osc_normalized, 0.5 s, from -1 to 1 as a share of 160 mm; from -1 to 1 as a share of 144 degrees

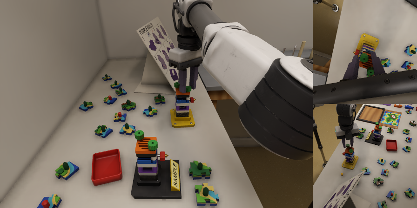R 617 -297 130, 0 -1 -100, 86 51 0, 30. Base. Camera 740 219 386, -4 -86 -51, -100 8 -5

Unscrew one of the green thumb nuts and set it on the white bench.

[-0.011, -0.002, -0.015, 0.000, 0.000, 0.007, 1.00, 0.000, 0.000, 0.000]
